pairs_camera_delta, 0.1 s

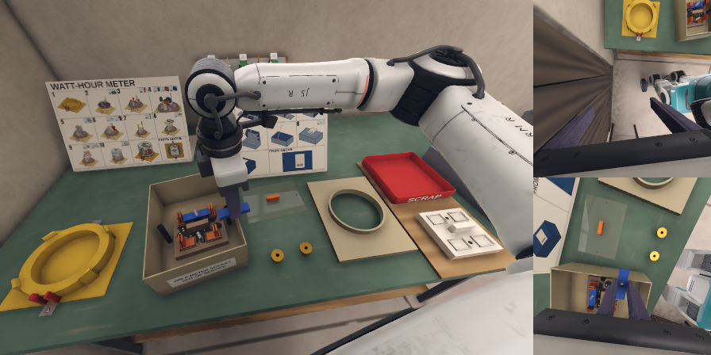R -74 68 439, -1 71 70, 35 66 -67, 21. L -499 188 -85, 0 72 69, 94 -24 25, 128. Base. Head -20 44. Camera 488, 0 -72 -69

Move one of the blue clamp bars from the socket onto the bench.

R: position x=+53 y=-1 z=+12 rotation rx=-0.2 ry=+0.3 rz=-0.4 grip=-21 | L: position x=+0 y=+0 z=+0 rotation rx=+0.0 ry=+0.0 rz=+0.1 | base forward=+0 left=+0 turn_left=+0.0
